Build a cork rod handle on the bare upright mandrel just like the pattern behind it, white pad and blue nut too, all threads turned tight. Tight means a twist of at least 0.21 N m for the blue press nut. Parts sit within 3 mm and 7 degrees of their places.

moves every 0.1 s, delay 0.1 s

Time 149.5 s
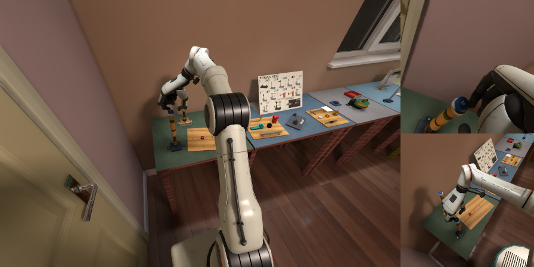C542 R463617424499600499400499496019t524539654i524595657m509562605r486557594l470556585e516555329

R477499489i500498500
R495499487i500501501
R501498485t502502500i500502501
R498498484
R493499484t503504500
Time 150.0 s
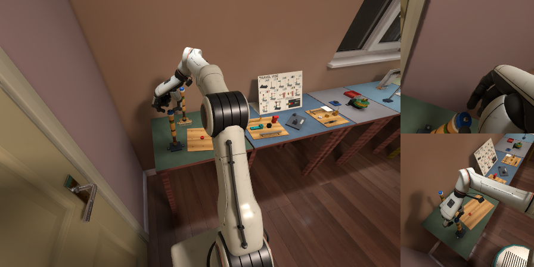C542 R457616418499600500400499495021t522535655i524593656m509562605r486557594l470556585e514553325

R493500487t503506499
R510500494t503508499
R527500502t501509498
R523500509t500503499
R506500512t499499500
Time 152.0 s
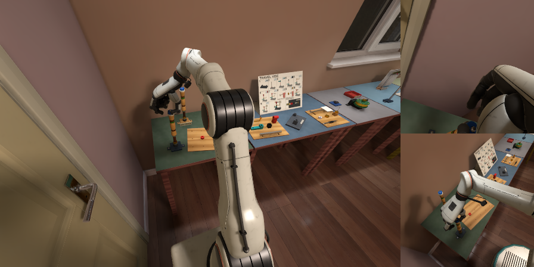C542 R457615414499600500400499496017t526540655i524594657m509562605r486557594l470556585e515549321

R516473516t499498500
R509481513
hold
R501499499t499499500
hold
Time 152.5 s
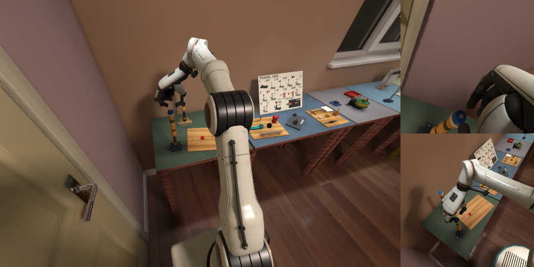C542 R462608419499600499400499496017t525539655i524594657m509562605r486557594l470556585e516552325

R500498499
Rt500496505i499505506m499500506
Rt500482517i499522518m498503527
Rt501463522i503540521m497532559
Rt501456514i505543511m499576562
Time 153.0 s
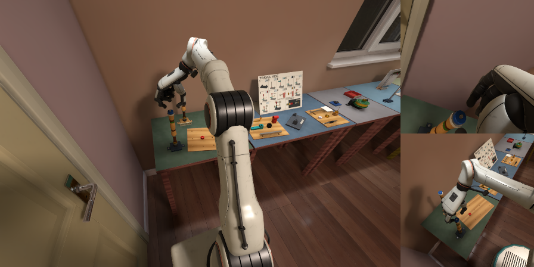C542 R462607419499600499400499495038t524527667i523610672m507562625r486557594l470556585e516552325

Rt498466503i507524502m501572539
Rt497483499i507512499m503552511
Rt497493499i505506499m502522501
Rt498497499i503504499
Rt499501500i501499500m500500499
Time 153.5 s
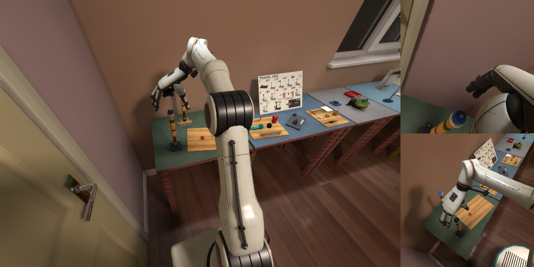C542 R462607419499600499400499495136t522485675i533649677m509647678r486557594l470556585e516552325

R500501499500500502500t500507501i500490501m500492499
R499504499500500506500t500513502i500486501m500489500
R498505499500500506500t500513501i500487500m500487500
R497505498500500504500i500488500m500487500
R497505499i500488500m500488500
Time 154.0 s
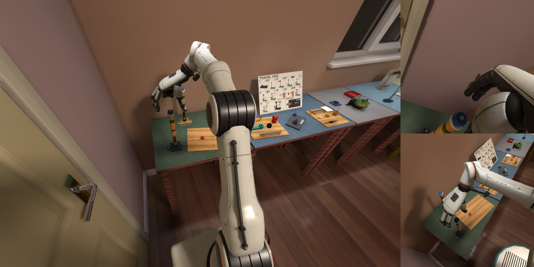C542 R461609418493600499400493495115t521497677i533632678m509634678r486557594l470556585e517551324

R499505499i500487500m500488500
R500505499t500502498i500488500m500488500
R501504499t500508499i500488500m500488500
R501502499t500512500i500488500m500488500
R501502499t500512500i500488500m500488500
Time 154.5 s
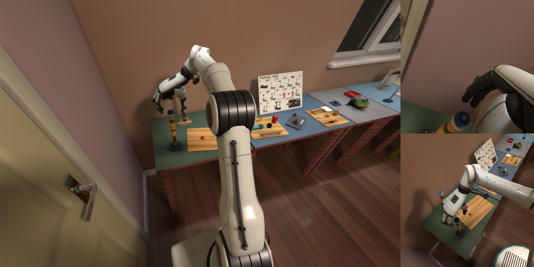C542 R460612418492600499400492495086t521506676i533612678m509615678r486557594l470556585e517551324

Rt500513500i500488500m500488500
Rt500512500i500488500m500488500
R500500499t500511500i500489500m500488500
Rt500511500i500495500m500494500
Rt500511500i500496500m500495500
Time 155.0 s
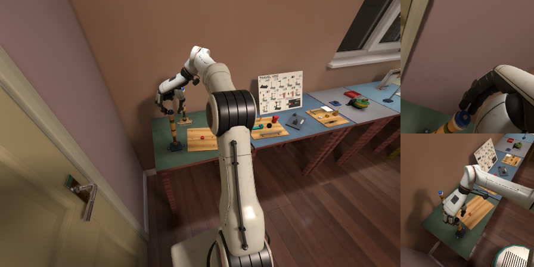C542 R460613418492600499400492495048t521525677i533593678m509595678r486557594l470556585e517551324

Rt500511500m500497500
Rt500512500
Rt500502500i500498500m500498500
Rt500506499i500493499m500494499r500500497l500500498
Rt500504500i500495500m500495500r499500500l500499500
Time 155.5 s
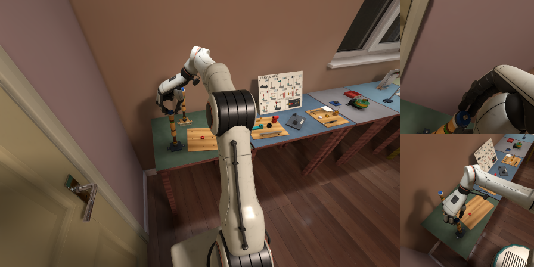C542 R460613418492600499400492495031t521538677i534590678m509591678r486557594l470556585e517551324

R501499499500501500500i500500499m500496500
R502499499500505500500t500503501i500501500m500501501r500500502l500500501
R502499499500509500500t500507498i499494498m500496498r500501500
R501499498500515500500t502520494i498486497m500489496r500501496l501501497
R501499498501519500500t504531488i497480494m499482492r500500496l501501496
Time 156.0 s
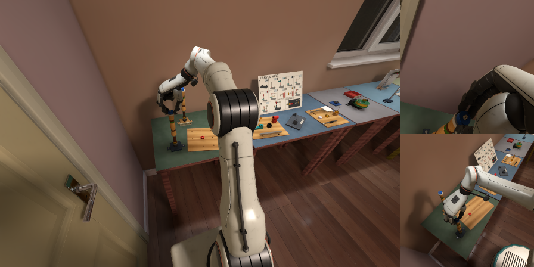C542 R460613418492600499400492505022t521545676i534588678m509588678r486557593l469555584e518549321

R501499498501520500500t505532488i497481494m499482492r500500496
R501499499501520500500t506532488i496480493m499480491r500500496l501501496
R501499499501520500500t508532488i496481493r500500496
R502499499501519499500t510532488r500501496l501501497
R502499500501518499500t512533488i496483494m499479490r500501496l500501497
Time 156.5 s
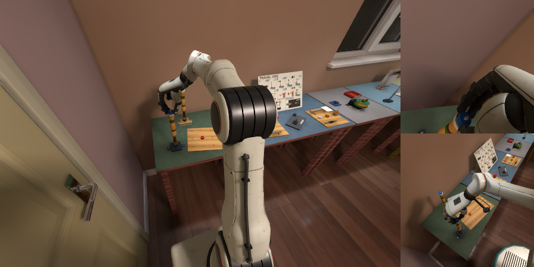C542 R460613418492600502409492541018t515547675i534584678m509588678r486557586l470557578e519541309

R502499500501518500500
R502499500501517500500t515533488r500501496l500501497
R502499500500516499500
R502499500500515499500t517533488m497477489r499501497l500501497
R503499500501515499500
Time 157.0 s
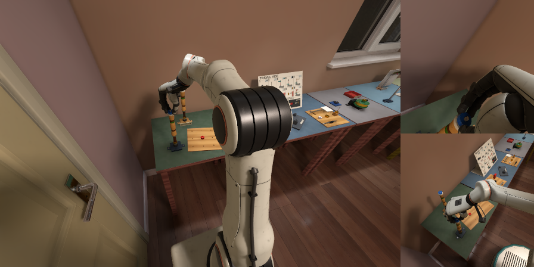C542 R459613418493600503426493567017t514547675i534583677m510588679r486559581l469559574e520537299

R503499499501515499500t517533487m498478489r499502498
R502499499500514499500
R502499499500514499500
R501499499500514499500
R501499499500514499500t516533487i496482493r500501500
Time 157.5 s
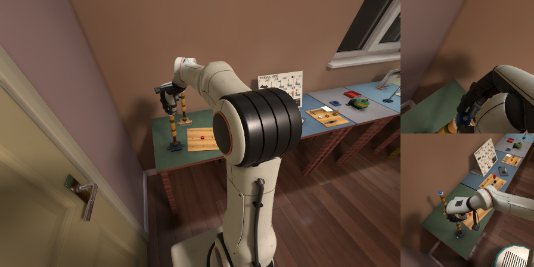C542 R460613418495600505446493584017t517547675i535584678m509587679r485560579l469559572e519535293

R502499499500514499500
R502500499500513500500
R501500499500513500500
R500500498500514499500
R500500498499514499500t515533487i495481492
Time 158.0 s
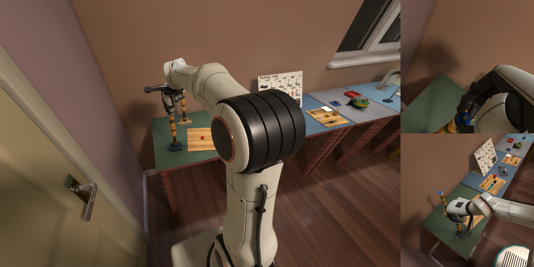C542 R460613418497600506467493594017t519547675i535585678m508587678r486561579l469559572e519535291

R500500498499514500500
R501500498499516500500
R500500498500516499500
R500500498500516499500
R501500498499514500500t516533487i495481493m499478489
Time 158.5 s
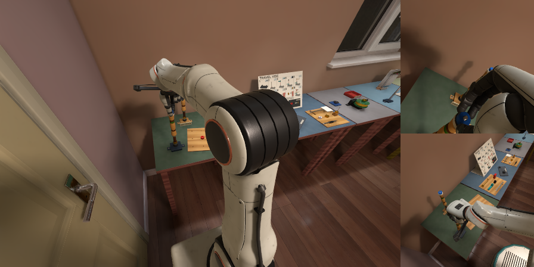C542 R460613418499600507493493599018t519547676i535584678m508587678r486561579l469559572e517535290

R501500499499511500500
hold
hold
Rt514531488i496482493m499479489
R501499498t507515495i498491497m500489495
